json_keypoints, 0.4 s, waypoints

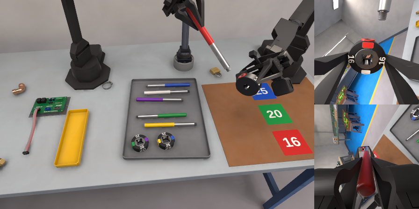R 326 -19 384, 61 50 -61, -44 -43 -79, 15. L 442 112 270, 76 -65 0, -41 -47 -78, 59. Camera 839 -132 647, -67 -1 -75, 2 100 -2
{"right": {"points": [252.7, -79.1, 458.1, 333.2, -10.9, 398.4, 317.8, -26.3, 370.5]}, "left": {"points": [351.6, 190.1, 269.4, 426.2, 92.9, 238.6, 458.4, 130.3, 300.9]}}

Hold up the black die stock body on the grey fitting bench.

{"right": {"points": [262.5, -64.5, 461.3, 339.1, 4.6, 398.6, 328.0, -6.5, 378.2]}, "left": {"points": [351.3, 189.9, 270.8, 427.7, 94.2, 245.5, 455.6, 127.8, 300.5]}}
